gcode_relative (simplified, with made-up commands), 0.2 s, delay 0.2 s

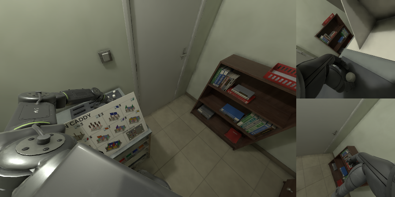R 526 -265 567, 0 0 -100, 100 0 0, 81, tips 13 -10 103, 18 89 104, 3 90 105, -11 90 102, -24 88 86. L 445 449 33, -1 -1 -100, -58 81 0, 36, tips 13 -15 105, 20 -63 105, 6 -64 105, -9 -34 55, -18 -32 49. Base. Head 23 49. Camera 125 31 679, 61 26 -75, 39 -92 0

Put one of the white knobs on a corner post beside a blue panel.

T2 G91 G1 X0.0 Y-0.1 Z-0.6
